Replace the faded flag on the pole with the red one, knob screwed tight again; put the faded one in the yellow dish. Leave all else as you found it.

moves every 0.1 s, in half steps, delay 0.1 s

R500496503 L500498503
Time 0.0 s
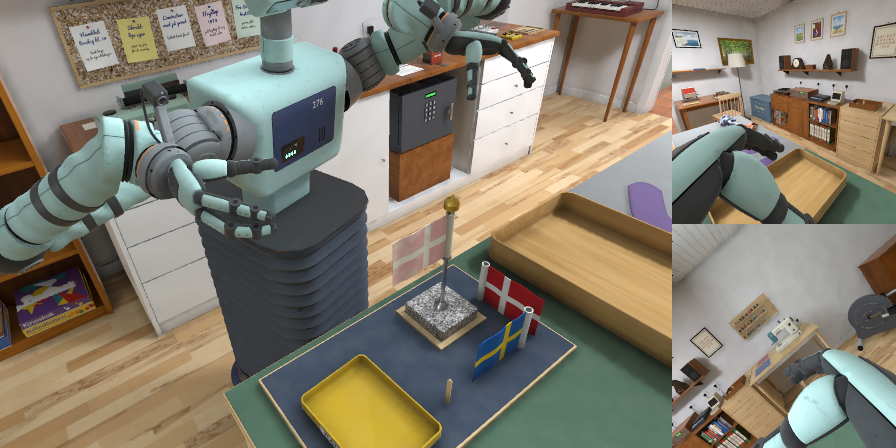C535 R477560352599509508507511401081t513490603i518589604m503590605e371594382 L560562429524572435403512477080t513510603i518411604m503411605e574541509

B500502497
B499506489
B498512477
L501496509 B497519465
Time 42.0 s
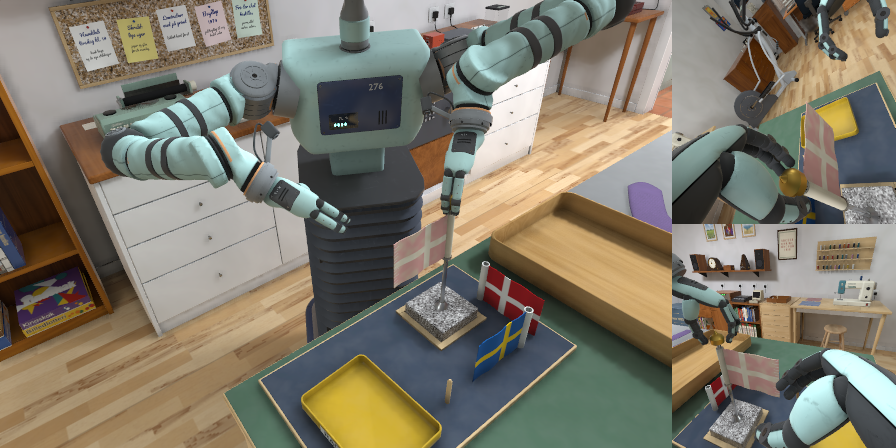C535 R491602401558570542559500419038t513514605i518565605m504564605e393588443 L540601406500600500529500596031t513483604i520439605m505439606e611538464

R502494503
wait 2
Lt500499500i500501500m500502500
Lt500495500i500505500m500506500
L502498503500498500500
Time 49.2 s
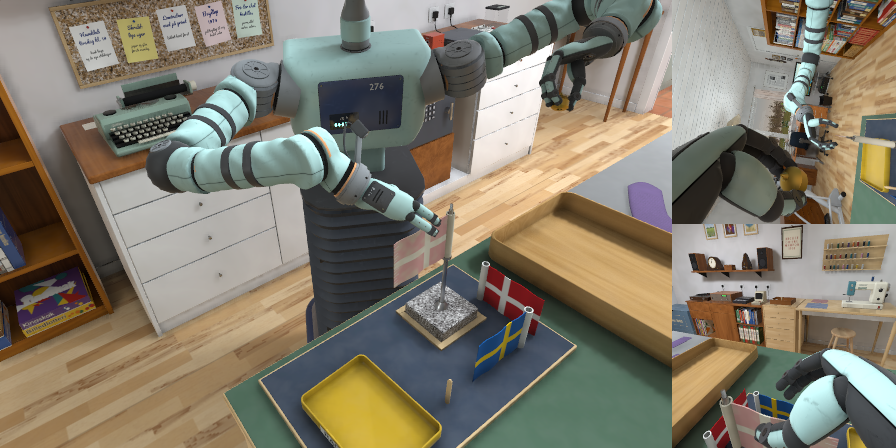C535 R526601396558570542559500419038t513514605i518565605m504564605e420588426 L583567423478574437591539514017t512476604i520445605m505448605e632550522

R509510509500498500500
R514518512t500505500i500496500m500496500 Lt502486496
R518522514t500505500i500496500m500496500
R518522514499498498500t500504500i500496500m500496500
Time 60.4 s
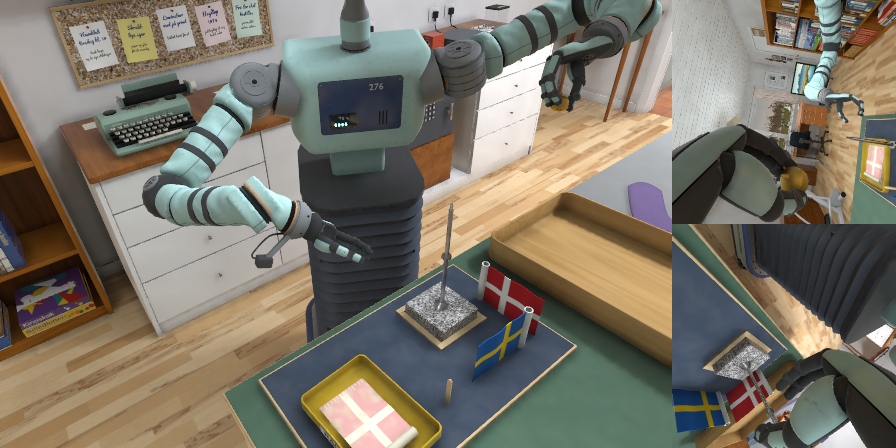C535 R504622403584531456526548584038t513514605i518564605m503564605e406615443 L583567423478574437591539514017t513476604i520445605m505448605e632550522

R558488557534518496500
R563490554532518497500
R569492549532520500500e556530489
R576496544532522500500
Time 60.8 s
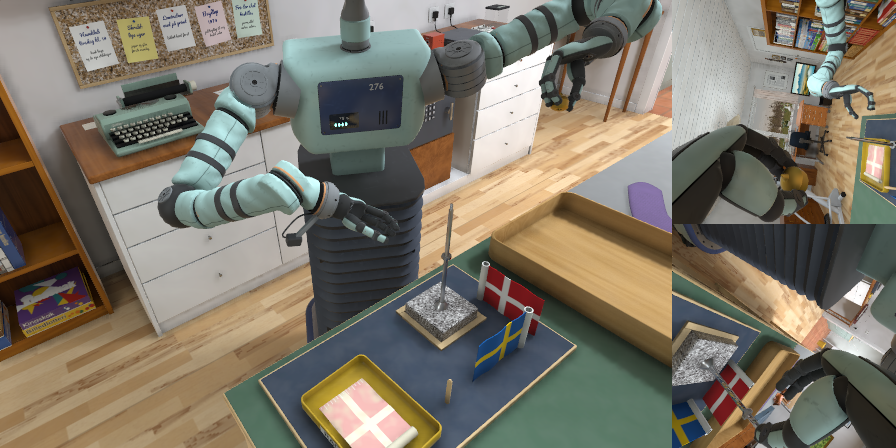C535 R518620415578540453540526588038t513514605i518564605m503564605e416621442 L583567423478574437591539514017t513476604i520445605m505448605e632550522

R582500540531524502500
R586506535530526504500
R589512528526526506500
R590520519525528507500
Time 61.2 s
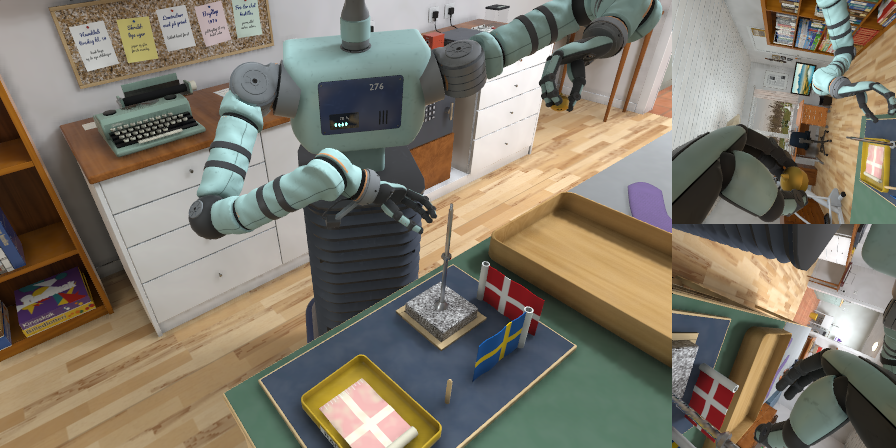C535 R536622422568553449556507583038t513514605i518564605m503564605e434626438 L583567423478574437591539514017t513476604i520445605m505448605e632550522

R589532511523530508500
R584542504520530510500
R568550498515530511500e568502506
R547554494510528510500e544492496
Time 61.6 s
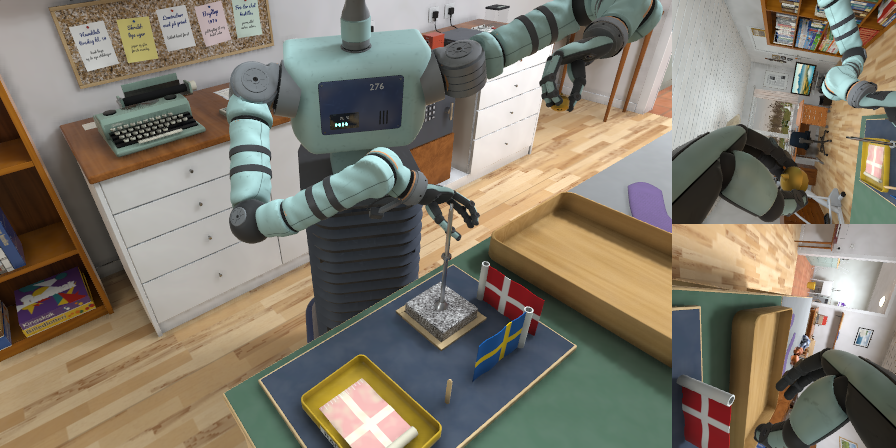C535 R555631424553566446572499569038t513514605i518564605m503564605e452628439 L584567423478574437591539514017t513476604i520445605m505448605e632550522

R526546491506520508500e521488492
R511532492503514505500e511488492
R502516496e504492495
hold
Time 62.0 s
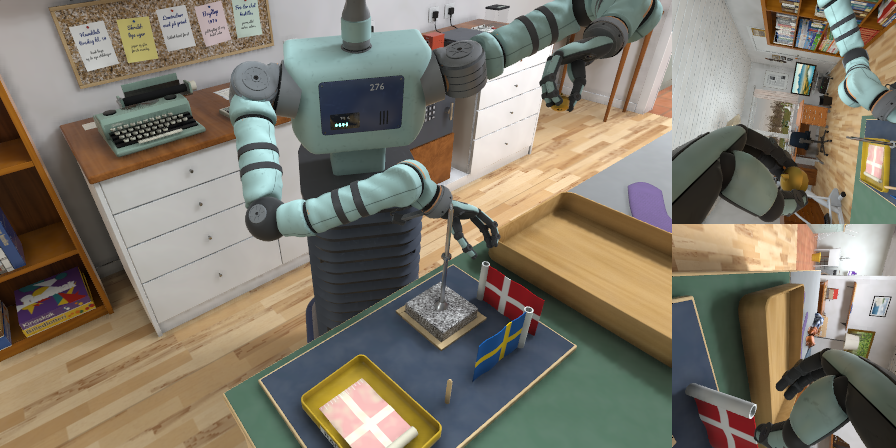C535 R561640422541571443581500558038t513514605i518564605m503564605e455626438 L583567423478574437591539514017t513476604i520445605m505448605e632550522

hold
hold
R501504494t500507500i500495500m500495500
R505512489e505490494
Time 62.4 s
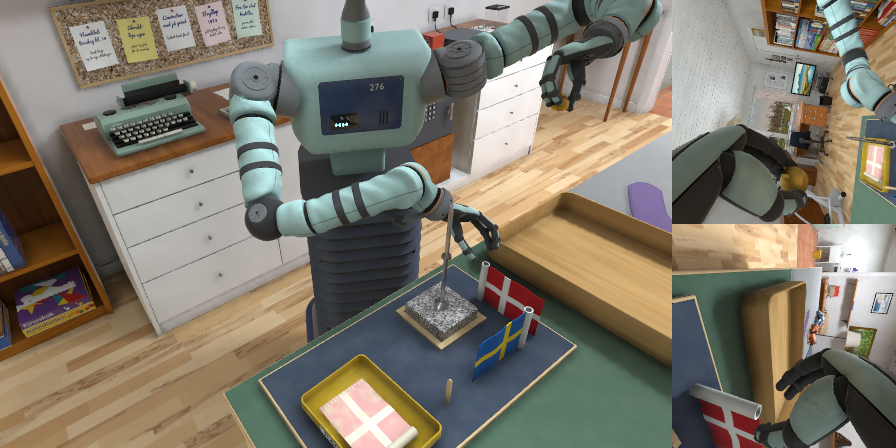C535 R561641421541571443581500558036t513515605i518564605m503564605e455626438 L584567423478574437591539514017t513476604i520445605m505448605e632550522

R510518486e506482488
R510520480500502500500t500505500i500496500m500495500e508480487
R510520480t500505500i500496500m500495500e509482489
R510520483t500505500i500496500m500495500
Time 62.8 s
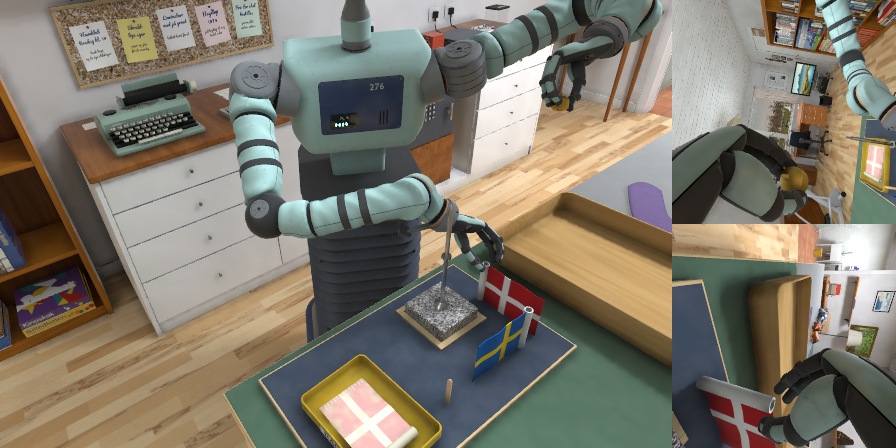C535 R564646417541571442582500557023t513522605i518558605m503557605e456622435 L584567423478574437591539514017t513476604i520445605m505448605e632550522

R508518484t500504500i500496500m500495500
R508516487t500505500i500496500m500495500
R507512490t500505500i500496500m500495500
R504508492t500505500i500495500m500495500
